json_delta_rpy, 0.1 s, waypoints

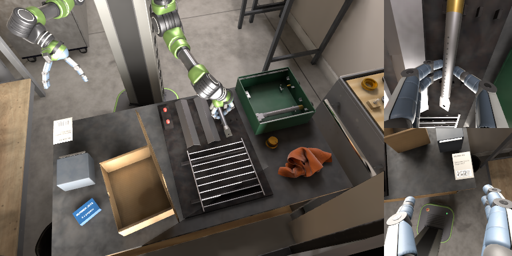R 373 -142 219, 48 13 -87, 26 -97 0, 126, tips 0 -75 146, 12 74 147, -12 74 147. L 367 489 26, -2 5 -100, -30 95 5, 16, tips 0 17 144, 12 -16 146, -12 -16 146. Base. Camera 1009 386 982, -50 -2 -86, -5 100 0

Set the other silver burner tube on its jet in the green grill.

{"right": {"position": {"x": 0.2, "y": 0.4, "z": -0.1}, "rotation": {"roll": 0.0, "pitch": 0.4, "yaw": -0.1}}, "left": {"position": {"x": 0.0, "y": 0.0, "z": 12.2}, "grip": 0.01, "thumb": {"thumb_x": 0.0, "thumb_y": -19.7, "thumb_z": -8.9}, "index": {"index_x": 0.0, "index_y": 15.1, "index_z": -6.3}, "middle": {"middle_x": 0.0, "middle_y": 15.1, "middle_z": -6.2}}, "base": {"forward": -0.3, "left": 0.6, "turn_left": 0.0}}
